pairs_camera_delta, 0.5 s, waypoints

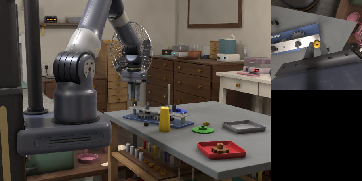R -6 34 1740, 1 99 16, -78 -9 61, 23. Base. Camera 389, -1 -99 -16

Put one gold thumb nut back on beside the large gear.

position x=+0 y=+20 z=+2 rotation rx=-0.1 ry=+0.1 rz=+0.0 grip=-23 | base forward=+0 left=+0 turn_left=+0.0
